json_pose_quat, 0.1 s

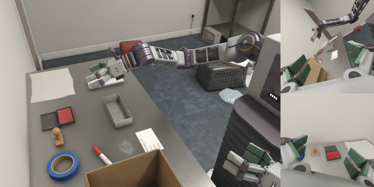R 704 -416 1040, 91 -20 -36, -30 -93 -23, 112. L 394 87 1004, 27 -96 -7, -90 -23 -37, 112. Camera 818 375 1542, -31 -74 -60, -92 39 0
{"right": {"position": [0.704, -0.416, 1.040], "rotation": [0.009, -0.801, 0.193, -0.567], "gripper": 0.112}, "left": {"position": [0.394, 0.087, 1.004], "rotation": [0.300, 0.491, -0.543, 0.611], "gripper": 0.112}}

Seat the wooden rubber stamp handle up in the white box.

{"right": {"position": [0.735, -0.395, 1.016], "rotation": [-0.003, -0.842, 0.167, -0.513]}, "left": {"position": [0.393, 0.088, 1.004], "rotation": [0.300, 0.491, -0.543, 0.612]}}
